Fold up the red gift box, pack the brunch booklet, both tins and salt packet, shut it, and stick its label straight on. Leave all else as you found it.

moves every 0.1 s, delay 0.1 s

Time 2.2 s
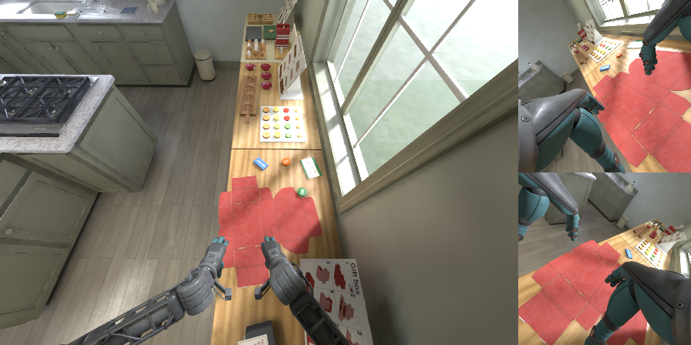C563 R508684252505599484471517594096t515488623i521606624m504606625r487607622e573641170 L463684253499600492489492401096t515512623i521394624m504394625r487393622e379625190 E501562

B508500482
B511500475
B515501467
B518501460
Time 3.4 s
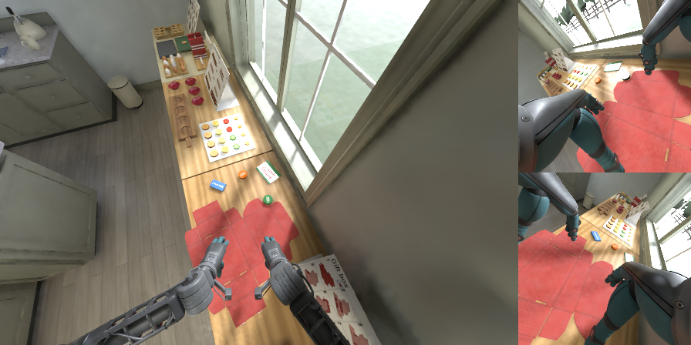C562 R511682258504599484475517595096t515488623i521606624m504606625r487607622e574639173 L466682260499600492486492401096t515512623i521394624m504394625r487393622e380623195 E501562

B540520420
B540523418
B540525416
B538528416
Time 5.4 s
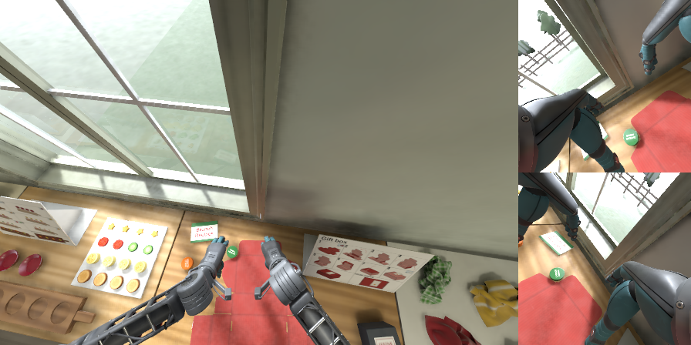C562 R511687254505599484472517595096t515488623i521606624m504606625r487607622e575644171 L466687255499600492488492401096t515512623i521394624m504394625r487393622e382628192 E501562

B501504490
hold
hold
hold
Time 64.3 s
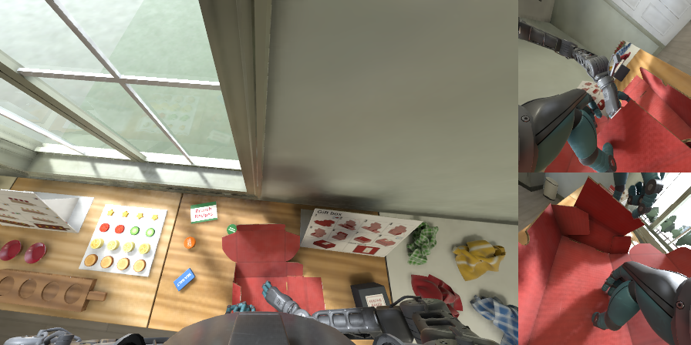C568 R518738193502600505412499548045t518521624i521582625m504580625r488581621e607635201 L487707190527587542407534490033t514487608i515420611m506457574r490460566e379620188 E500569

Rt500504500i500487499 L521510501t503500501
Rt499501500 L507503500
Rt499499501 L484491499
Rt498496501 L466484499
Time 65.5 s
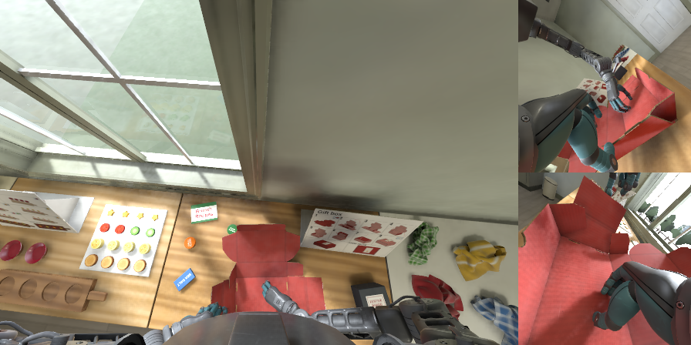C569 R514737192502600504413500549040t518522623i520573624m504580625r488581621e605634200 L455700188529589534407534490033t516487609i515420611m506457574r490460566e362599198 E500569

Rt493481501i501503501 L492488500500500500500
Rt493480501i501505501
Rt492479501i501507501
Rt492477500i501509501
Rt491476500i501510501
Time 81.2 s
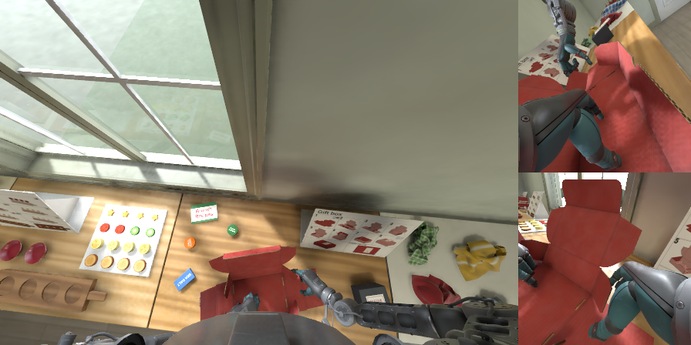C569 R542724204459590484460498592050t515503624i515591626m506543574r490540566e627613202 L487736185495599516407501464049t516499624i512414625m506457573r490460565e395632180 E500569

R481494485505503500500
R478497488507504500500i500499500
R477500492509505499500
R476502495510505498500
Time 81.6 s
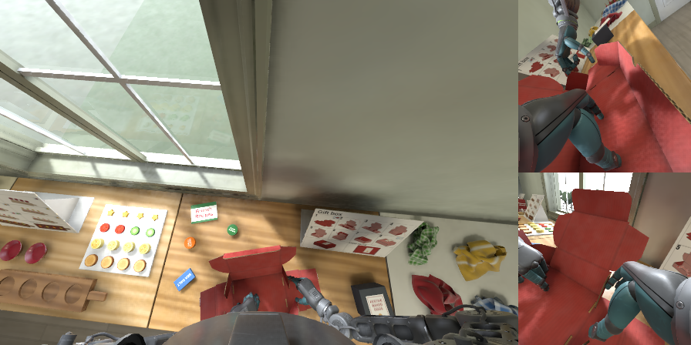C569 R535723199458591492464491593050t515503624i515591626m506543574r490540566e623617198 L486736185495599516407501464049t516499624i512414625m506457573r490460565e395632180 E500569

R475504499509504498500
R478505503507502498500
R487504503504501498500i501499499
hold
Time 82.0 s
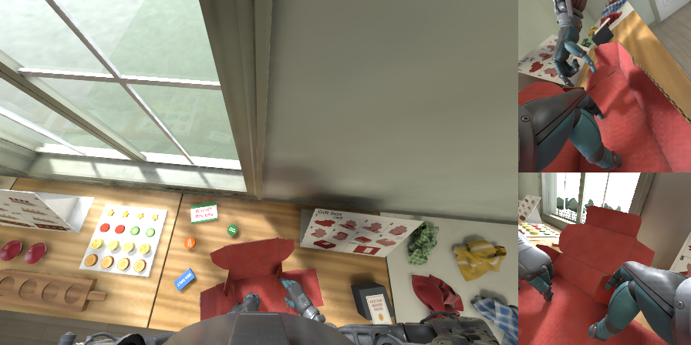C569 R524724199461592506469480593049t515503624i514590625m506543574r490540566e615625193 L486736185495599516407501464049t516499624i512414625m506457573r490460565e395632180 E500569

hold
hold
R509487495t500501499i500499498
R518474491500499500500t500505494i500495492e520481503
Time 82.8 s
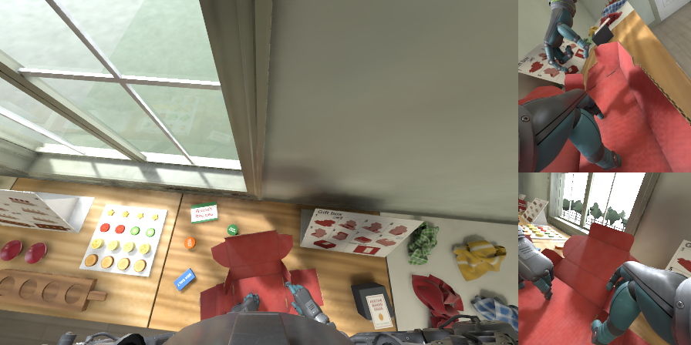C569 R533714196464593507462478590040t515509617i515583616m506543574r490540566e624616195 L486736185495599516407501464049t516499624i512414625m506457573r490460565e395632180 E500569

R541500506510471490500t500510497i501492499m500500498r500501498
R542505504510470489500t499502499i500499500m499500500r500501500
R541510503511470489500t500505498i501495497m500500499r500500498
R539515502511470489500t500507498i501493497m500500497r500500497
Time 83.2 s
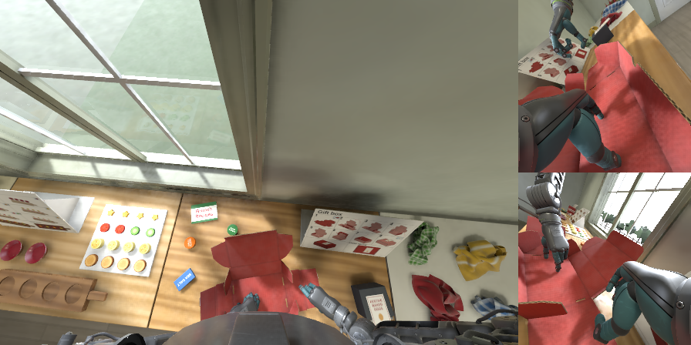C569 R550713198475597508426476562028t515517613i516577613m506543573r490541565e633603201 L486736185495599516407501463049t516499624i512414625m506457573r490460565e395632180 E500569

R531524501510470489500t501508498i501492497
R523532501510471489500t500495500i499505500m500500502r500500502
R513537501509472490500t500491499i499510501
R507538500508475491500
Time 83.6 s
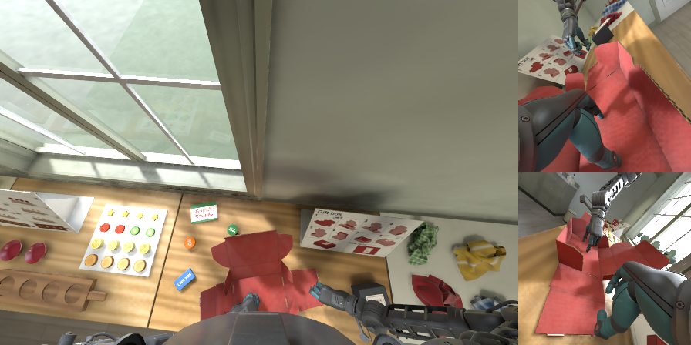C569 R564723198486598515403483520021t516522611i516572610m506543571r490541563e633602206 L486736185495599516407501464049t516499624i512414625m506457573r490460565e395632180 E500569

R503533501505485494500
R501525499502495498500
R501519500
R501514501
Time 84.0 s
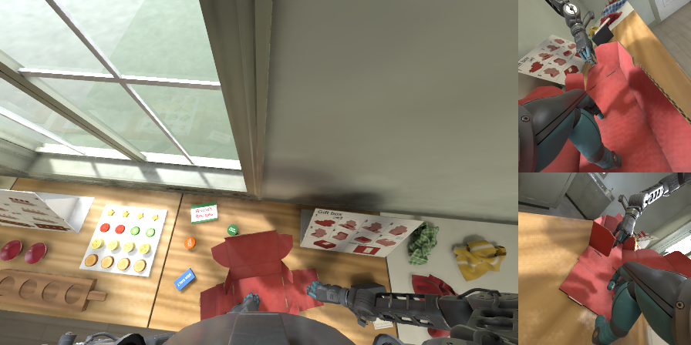C569 R566737198490597521401491495033t515514610i516580611m506543574r490541566e628611209 L486736185495599516407501464049t516499624i512414625m506457573r490460565e395632180 E500569

R501507501
hold
R500504501500500500500i500499500
Rt501498502
R499503501i500499500
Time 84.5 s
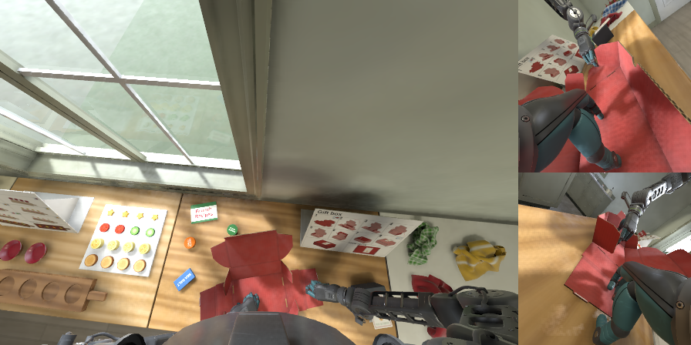C569 R566740198491597520401491495033t515515608i515581610m506543574r490541566e626613209 L487736185495599516407501463049t515500624i512414625m506457573r490460565e395632180 E500569

R498501500
R495499500t501497502
R492499500t501498502 L501509502
R490499499t501498502 L503509502
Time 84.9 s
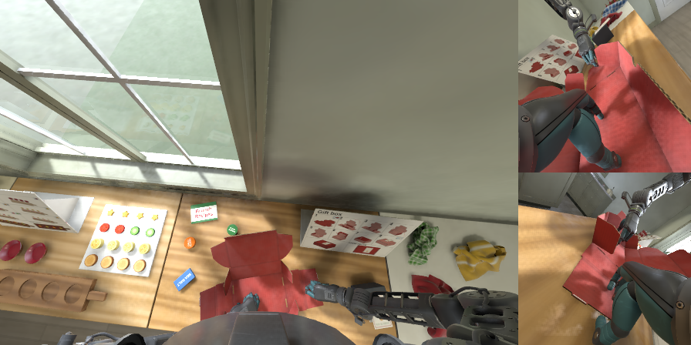C569 R565740198491597520400492494034t515513609i515580610m506543574r490541566e626613209 L487736185495599516407501463049t516500624i512414625m506457573r490460565e395632180 E500569

R490500499t501499502
R491500498
hold
Rt502502500
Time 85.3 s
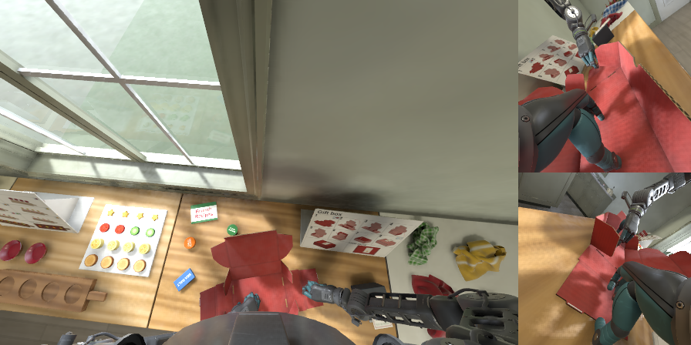C569 R562739198491597521400492494036t514510611i515580610m506543574r490541566e626614208 L487736185495598517407502464049t515501624i513418625m506457573r490460565e396632180 E500569

hold
Rt502504499
R495501499
R493501499t502504499
R491501499t502504499
R491498499500501505500
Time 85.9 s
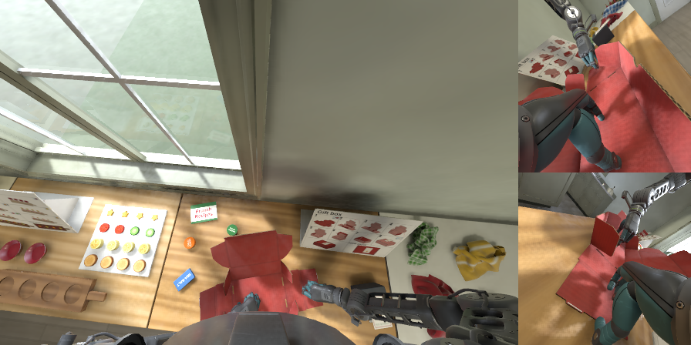C569 R562740198492598521400493494036t515511610i515580610m506543574r490541566e626614207 L488736185495598517407502464048t515501624i513419625m506457573r490460565e396632180 E500569

R491496498499501509500t502505499
R492494499499500511500t502506498
R493493499499500511500
R493492498499501511500t501508497
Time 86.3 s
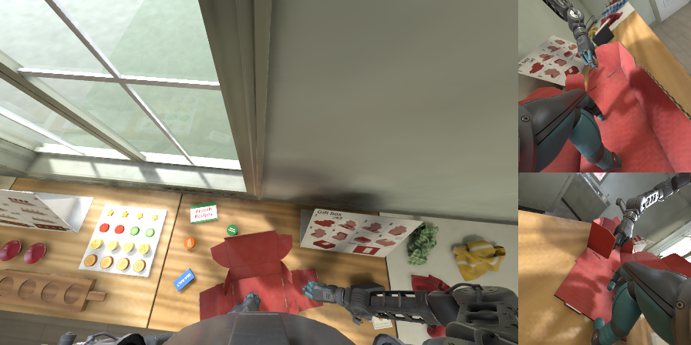C569 R561738198482596520402483494037t516510611i515580610m506543574r490541566e625614210 L488736185495598517407502464048t515501624i513419625m506457573r490460565e396632180 E500569

R492491498499501511500
R491490498499500511500t502509496
R491490498499500512500
R490490498499501512500t502510495
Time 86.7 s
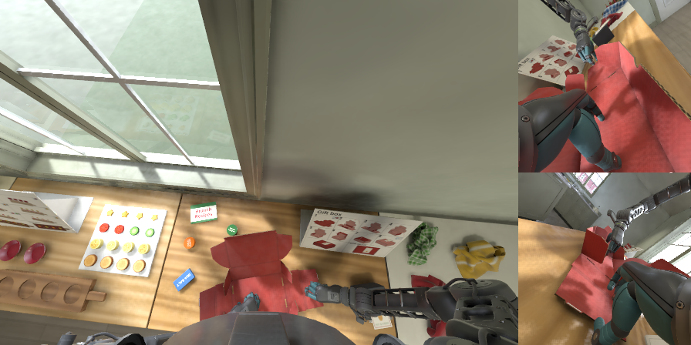C569 R562735198470593519405470494036t516510610i515580610m506543574r490541566e625615213 L488736185495598517407502464048t515501624i513419625m506457573r490460565e396632180 E500569

R489490498499501511500
R487490497499501509500t502509496
R485490497499501507500
R483489497499501506500t503506498
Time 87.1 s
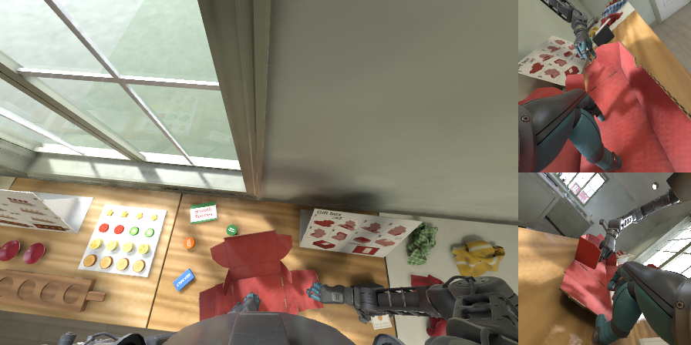C569 R562731198460590519408460494032t516515607i515580610m506543574r490541566e625614215 L488736186495598517407502464048t515501624i513420625m506457573r490460565e396632180 E500569

R483488497499501505500t504505499
R483490497t504503500
R487493497t504502501
R494499498500501499500t504501502
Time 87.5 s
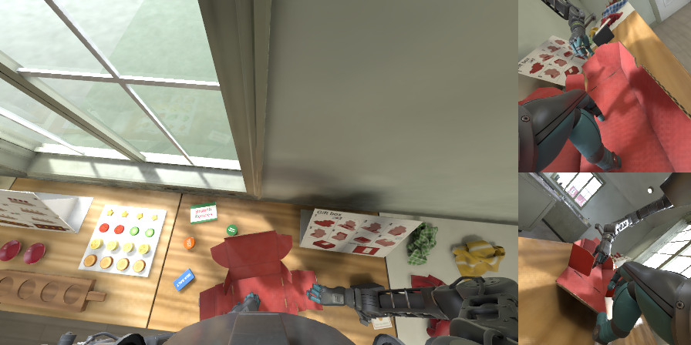C569 R559726198458589518410458494030t516517606i515580610m506543574r490541566e627612215 L488736186495598517407502464047t515501624i513420625m506457573r490460565e396632180 E500569

R501505499500501495500t504501502
R506509500500501492500t504501502
R509511500500501491500
R509514500500501490500t501501501
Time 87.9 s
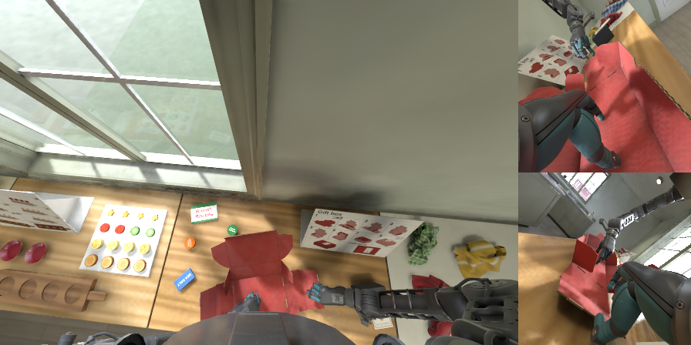C569 R561728198466592519406466495031t519516609i515580610m506543574r490541566e628610214 L488736185495599517407502464046t515499624i513418625m506457573r490460565e396633180 E500569

R509517501501500489500t497498501
R506519501501500489500t496497500
R505518501501501489500
R504511500500500493500
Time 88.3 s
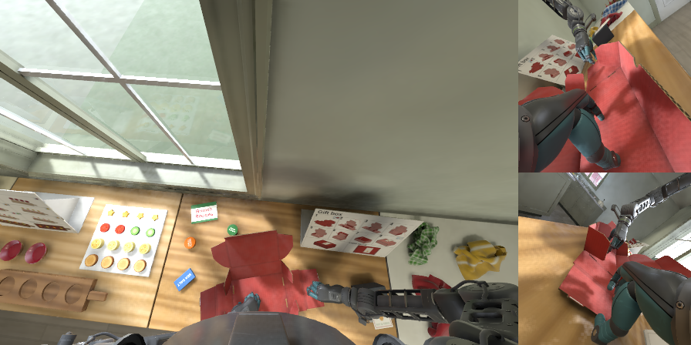C569 R565737199483596520401484495033t516514609i515580610m506543574r490541566e627612212 L487736185495599516407501464046t515498624i513418625m506457573r490460565e396633180 E500569

R503503500500500497500t499499500
R502500501
hold
hold
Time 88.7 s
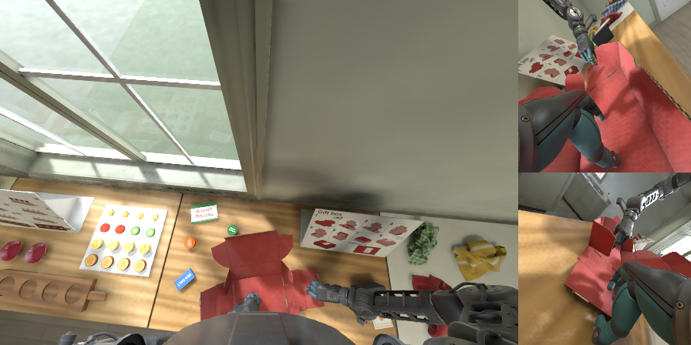C569 R565738199485597520401486495033t515513609i515580610m506543574r490541566e627613211 L487736185495599517407501464046t515498624i513418625m506457573r490460565e396633180 E500569

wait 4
R496502499500500501500
R491503498500500503500
R490499498500500506500
R494493499499500508500
R495489499499500510500
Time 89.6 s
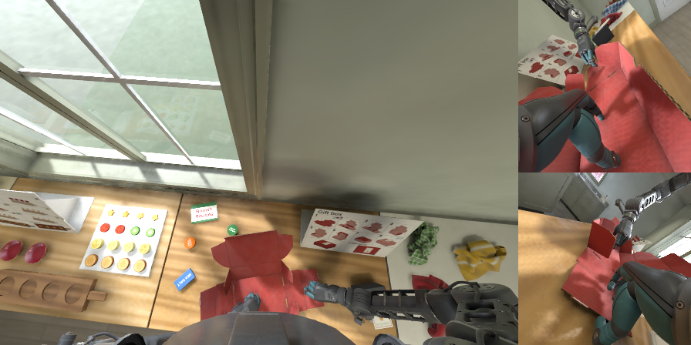C569 R562738198481596520402482495035t515512610i515580610m506543574r490541566e625615212 L488736185495598517407501464046t515498624i513418625m506457573r490460565e396633180 E500569

R499488499499500511500t500501500
R502486499499500511500
R500485499499500510500
R499485500500500508500
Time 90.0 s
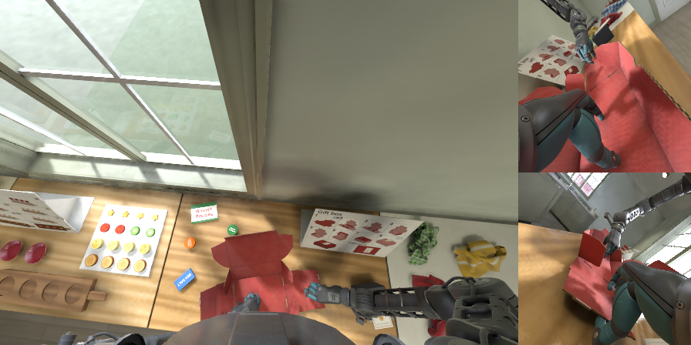C569 R560733198466592519406466495033t515513610i515580610m506543574r490541566e625615214 L487736185495599517407501464046t515498624i513418625m506457573r490460565e396633180 E500569

R498484499500500507500
R497483499500500505500
R495483499
R493483499501501500500
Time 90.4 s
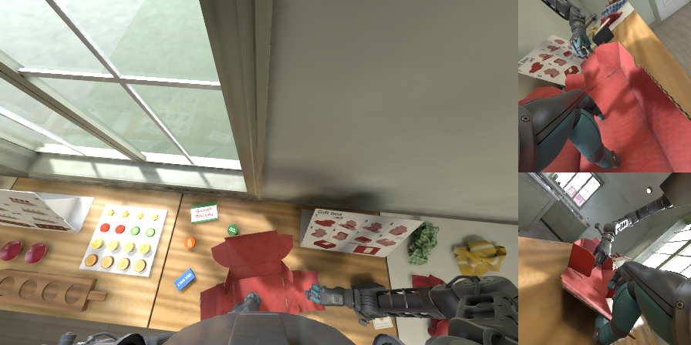C569 R558726197456588519410457495033t515513610i515580610m506543574r490541566e627612215 L487736185495599517407501464046t515498624i513418625m506457573r490460565e396633180 E500569

R491483498502501498500
R489483498503501497500
R487483498503501497500t500501499
R484483497503501497500
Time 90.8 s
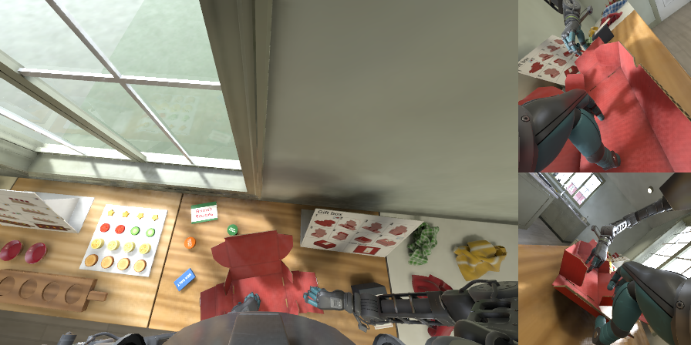C569 R554719197459588522409459495034t515513610i515580610m506543574r490541566e630607213 L487736185495599517407501464046t515498624i513418625m506457573r490460565e396633180 E500569

R482484497503502496500
R481484496503502496500
R480485496504501497500
R477487496504501498500
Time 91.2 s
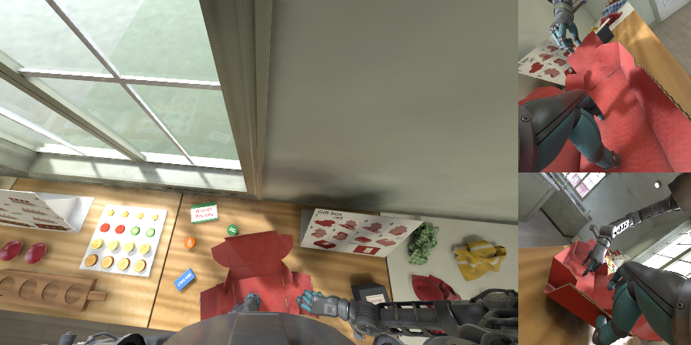C569 R546712196464589527407464495033t515514609i515580610m506543574r490541566e632604210 L487736185495599517407501464046t515498624i513418625m506457573r490460565e396633180 E500569

R475490496504502499500t501500500e497507487
R474491496504502500500e495510487
R473492495503501501500e493512489
R472494496503501501500
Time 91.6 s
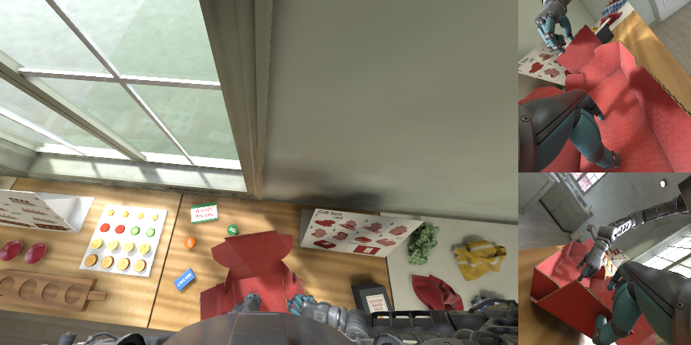C569 R535707194466588533406466495033t515514609i515580610m506543574r490541566e631606204 L487736185495599517407501464046t515498624i513418625m506457573r490460565e396633180 E500569

R472498496503501500500t500500501
R473500496502501500500
R474502496501501500500
R476505496
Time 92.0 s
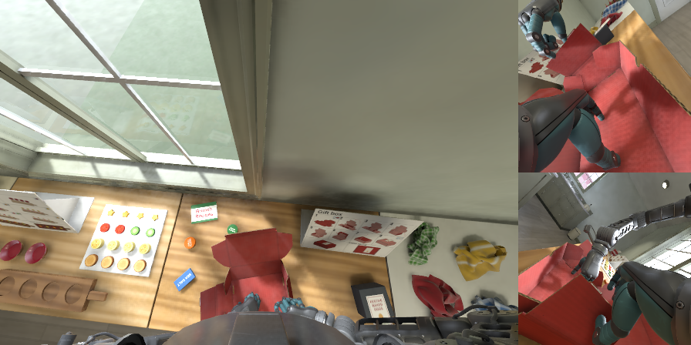C569 R523705193466587536406466495033t515513609i515580610m506543574r490541566e627613200 L487736185495599517407501464046t515498624i513418625m506457573r490460565e396633180 E500569

R478508497501500500500t501500500
R480509497
R485507498
R505497501
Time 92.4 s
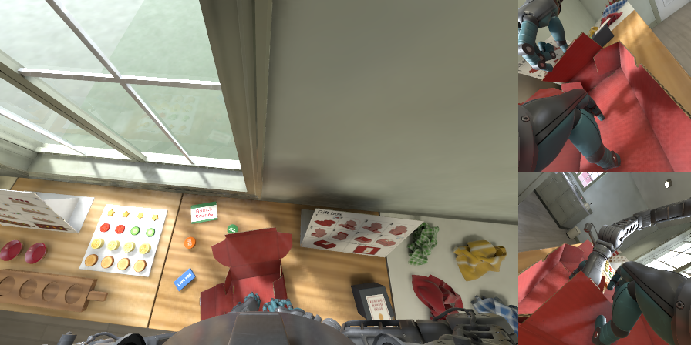C569 R512708191467586538406466495033t515513609i515580610m506543574r490541566e620620197 L487736185495599517407501464046t515498624i513418625m506457573r490460565e396633180 E500569

R527487504t502500500
R541486505499500500500
R543490506498499500500
R542496507497499500500t501500500
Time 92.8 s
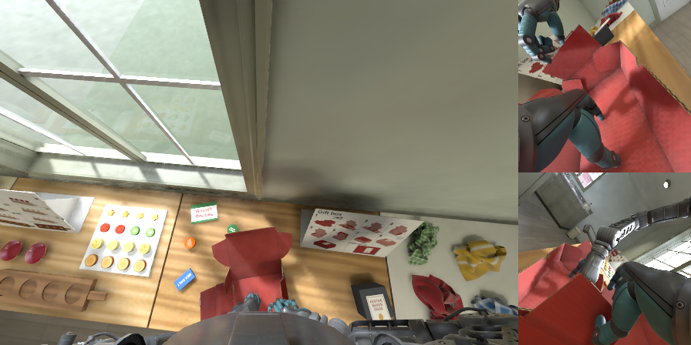C569 R521705192467587537406466495034t516513609i515580610m506544574r490541566e626614199 L487736185495599517407501464046t515498624i513418625m506457573r490460565e396633180 E500569

R542501507496499500500
R541503506496498500500t499500500
R540500505496498500500
R534488505t498500500
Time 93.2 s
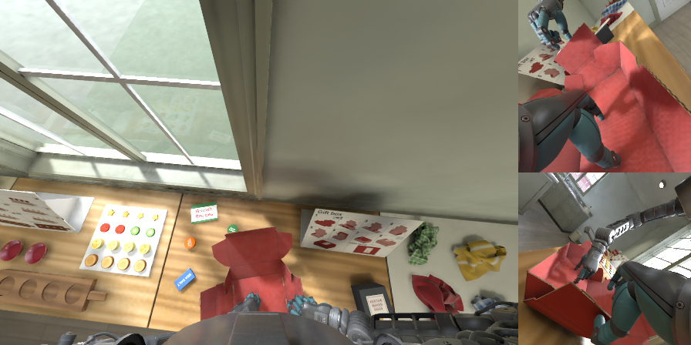C569 R538704195466589532406466495034t517513609i515580610m506544574r490541566e633603205 L487736185495599517407501464046t515498624i513418625m506457573r490460565e396633180 E500569

R527477504
R515482502
R505493500
hold
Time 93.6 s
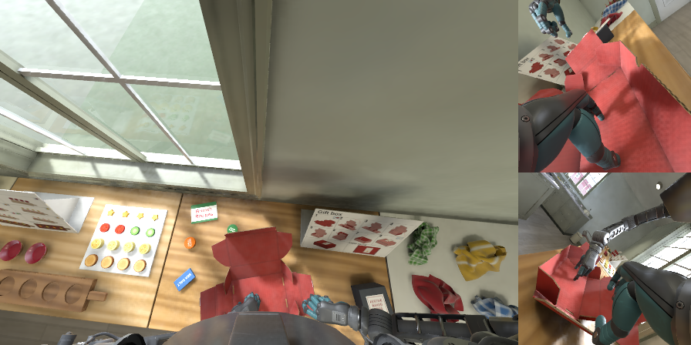C569 R549698196466589529406466495034t515513609i515580610m506544574r490541566e638591206 L488736185495598517407502464046t515499624i513418625m506457573r490460565e396633180 E500569

hold
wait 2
R488508512502500496500t500502500i500498500
R475517524506499493500t500506500i500494499m500500498r500500499
R472524529509498490500t500502500i500498499m500500499r500499500
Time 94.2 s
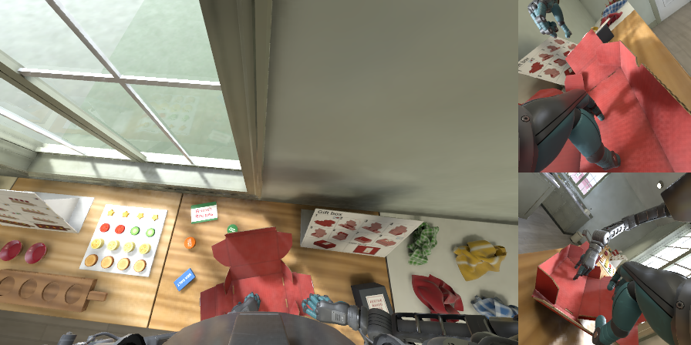C569 R547699198468590531406468495033t515513609i515579610m506543574r490541566e637592206 L488736185495598517407502464046t515499624i513418625m506457573r490460565e396632180 E500569

R478528526510498488500t500505500i500495499m500500498r500500498
R482527520509499489500t501509498i501492497m500500497r500500497
R486524513508499491500t501510498i501491498m500500497
R494514507t501496498i500505499m500500503r500500502
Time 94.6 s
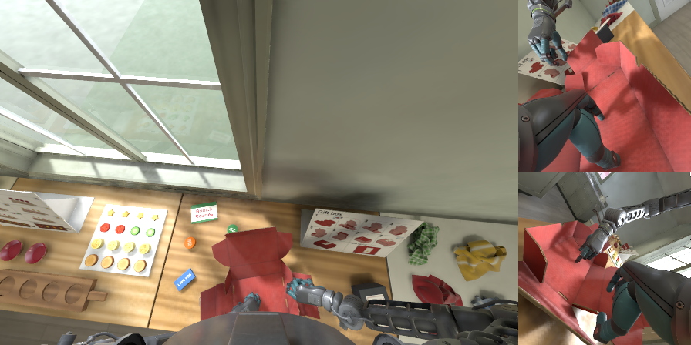C569 R536710210480589542402483489023t515520609i516572609m506544572r490540564e631606204 L487736185495599517407501464046t515498624i513418625m506457573r490460565e396633180 E500569

R499504502502500498500t500492499i499509500m500500504
R503500500
Rr500500501
R502501501
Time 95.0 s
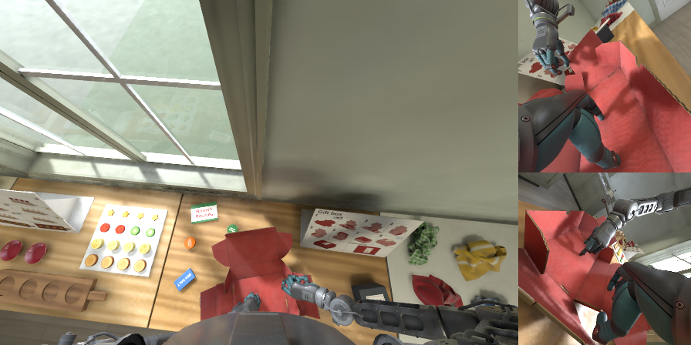C569 R535714212484588545401488488028t516517607i516577608m506544574r490540566e629610202 L487736185495599517407501464046t515498624i513417625m506457573r490460565e396633180 E500569

R500506503
R499510506
R499512507
R499513507
